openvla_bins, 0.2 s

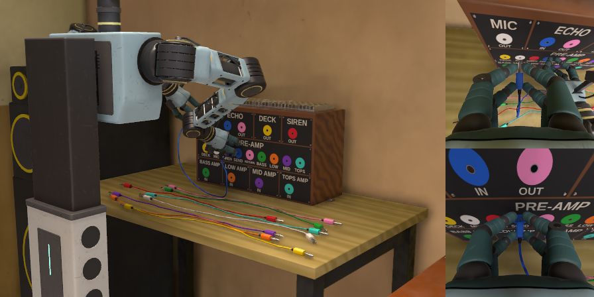R 33 -1 2001, 59 34 73, 75 12 -65, 7, tips 19 -12 131, 19 11 131, -19 12 131, -19 -12 131. L -102 -109 2015, 53 64 55, 73 -1 -69, 6, tips 19 11 131, 19 -11 131, -19 -12 131, -19 12 131. Base. Camera 511, 0 -98 -18

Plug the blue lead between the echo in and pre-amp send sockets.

131 128 131 142 130 117 14 128 128 128 128 128 128 128 128 128 128 128 128 128 128 128 128 128 128 14 128 128 128 128 128 128 128 128 128 128 128 128 128 128 128
